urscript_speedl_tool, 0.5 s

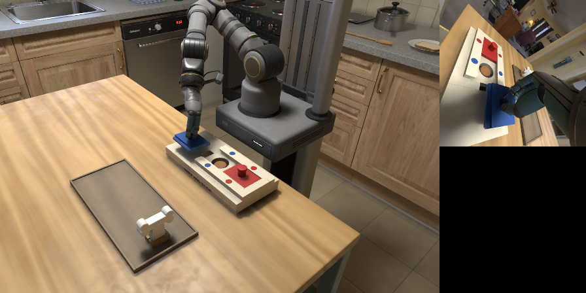R -62 478 762, -12 99 -12, 7 -11 -99, 13, tips 13 24 104, 18 50 105, 3 48 105. Base. Camera 565, 1 56 83, 100 -2 0

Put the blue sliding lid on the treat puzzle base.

speedl(in_tool([0.012, -0.017, 0.016, 0.00, 0.01, -0.01]), a=5)
rq_move(254)
set_thumb([0.000, -0.009, 0.004])
set_index([0.000, 0.004, 0.002])
set_middle([0.001, 0.004, 0.003])
set_base([0.000, 0.000, 0.000])
